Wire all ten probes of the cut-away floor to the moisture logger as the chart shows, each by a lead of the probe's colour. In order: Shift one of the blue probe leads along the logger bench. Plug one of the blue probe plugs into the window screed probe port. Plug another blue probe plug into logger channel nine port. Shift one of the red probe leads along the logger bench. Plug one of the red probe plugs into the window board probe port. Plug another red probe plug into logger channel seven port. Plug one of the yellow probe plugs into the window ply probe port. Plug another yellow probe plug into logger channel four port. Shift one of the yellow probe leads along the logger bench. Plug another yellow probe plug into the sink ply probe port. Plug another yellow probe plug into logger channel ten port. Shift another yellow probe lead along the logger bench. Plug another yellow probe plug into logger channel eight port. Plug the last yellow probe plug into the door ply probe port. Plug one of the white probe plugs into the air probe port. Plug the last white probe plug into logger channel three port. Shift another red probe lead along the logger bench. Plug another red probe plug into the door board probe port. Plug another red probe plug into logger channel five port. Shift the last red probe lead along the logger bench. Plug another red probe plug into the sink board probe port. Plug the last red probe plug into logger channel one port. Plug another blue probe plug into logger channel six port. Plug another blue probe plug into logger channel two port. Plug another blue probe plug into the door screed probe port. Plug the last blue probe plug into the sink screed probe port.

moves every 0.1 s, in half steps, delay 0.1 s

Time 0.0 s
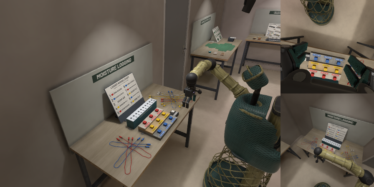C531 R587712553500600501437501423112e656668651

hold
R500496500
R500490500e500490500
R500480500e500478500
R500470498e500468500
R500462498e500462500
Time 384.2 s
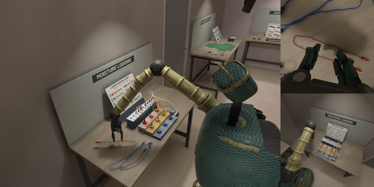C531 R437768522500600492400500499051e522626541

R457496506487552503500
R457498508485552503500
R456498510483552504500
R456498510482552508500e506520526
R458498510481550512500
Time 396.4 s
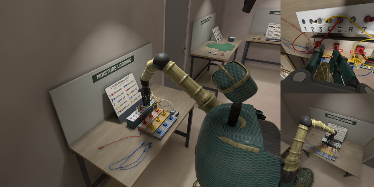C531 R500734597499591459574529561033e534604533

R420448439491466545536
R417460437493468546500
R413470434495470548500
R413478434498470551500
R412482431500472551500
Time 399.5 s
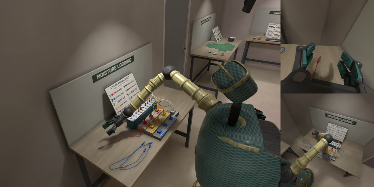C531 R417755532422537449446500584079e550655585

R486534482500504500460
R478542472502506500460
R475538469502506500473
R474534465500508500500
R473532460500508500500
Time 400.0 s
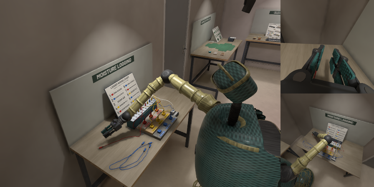C531 R412764526420538453449500586024e545668584

R472538462500508500500e468534480
R473540467500508500500
R483548477
R492552490
R499550498
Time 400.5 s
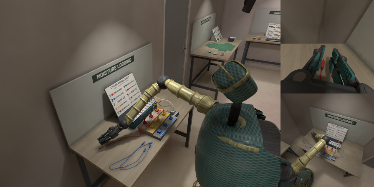C531 R405776517418538458454500589024e537677579

R500542500
R500528498
R500516498
R502508499
hold
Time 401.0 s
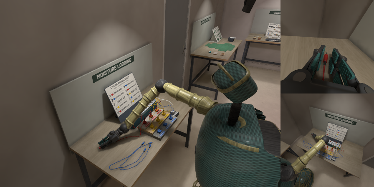C531 R405784517418538458454500589024e535682578

hold
hold
R502504500500500500476
hold
hold
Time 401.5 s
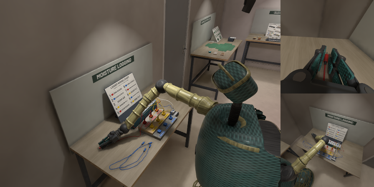C531 R405784517417537457454500589012e535682578

hold
hold
hold
R500480502
R501456502503502497500
R500432500507502487500e510432502
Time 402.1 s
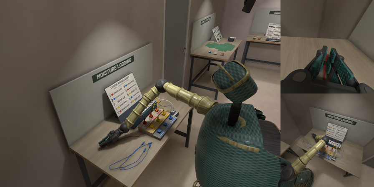C531 R405780518417538458455500589012e536678578

R499420498512502476500e501396486
R499416496516504469500e485366459
R499422498519506465500
R500426502519508463500
R501416506518510459500
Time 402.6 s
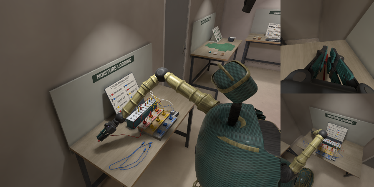C531 R405759518430564468459500591012e533645567

R502406509520512453500
R508400516522514452500
R517402523520516451500e501412435
R530412536516518452500
R545424550516520452500
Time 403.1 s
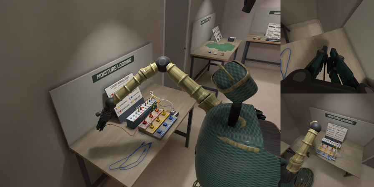C531 R409734524461591489472500596012e534620552

R556444567513522454500
R562462575510524457500
R567478578506526460500e508484492
R569488579505528462500
R571496579503528464500
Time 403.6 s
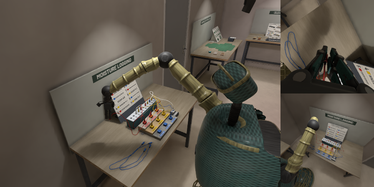C531 R427724544497600500495500600012e537613549

R569504579502528467500
R571512581501528471500
R571514579498530473500e515522541
R569520579496530474500e524538561
R568528576497532479500e526544564
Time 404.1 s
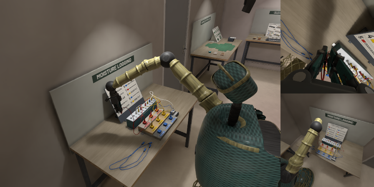C531 R447726564522597495522500598012e543618560

R565542573496532481500e522540553
R560550566494532482500e516538543
R551558554495532486500e519550550
R539564542497530489500e518560552
R526556529496524493500
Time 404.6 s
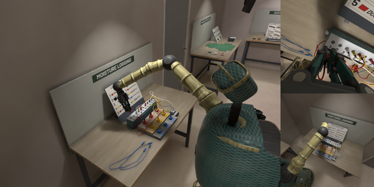C531 R462741580532593482550500587012e549631574

R515544516497518495500
R507524504500510498500
R500506498
hold
hold
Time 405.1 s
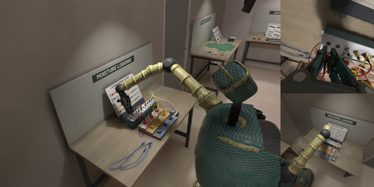C531 R464747583532592478557499582012e549635576

R499500498
hold
hold
R499498494
R499498496
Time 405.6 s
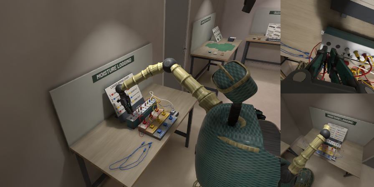C531 R464747582532592478557500582012e549635576

hold
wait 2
R495506503
R488516507
R485522511
R485522511
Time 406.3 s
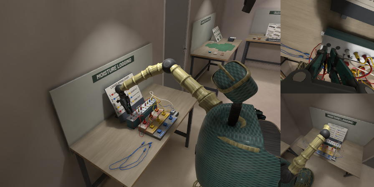C531 R462750583532592478557500582012e546638576

R492520506
R498518501500500502500e502520511
R500514498e510520517
R500510498e507518514
R500506500e504510507
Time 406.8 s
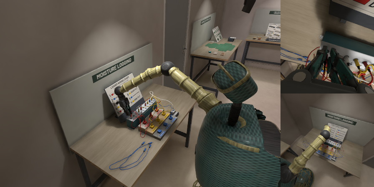C531 R460755585532592478557500582012e546644578

R500506498
hold
hold
hold
hold
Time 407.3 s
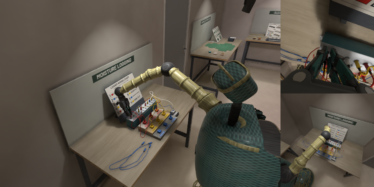C531 R460756585532592478557500582012e546645578

hold
R500504498
R500510498
R500512500
R500514498
R500516498
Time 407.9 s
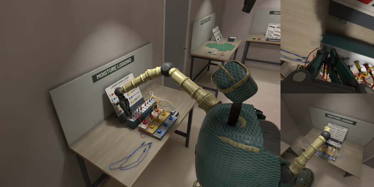C531 R460757585532592477557500582012e545646578

R500516498
R500520500
R500522500
R500518500
hold
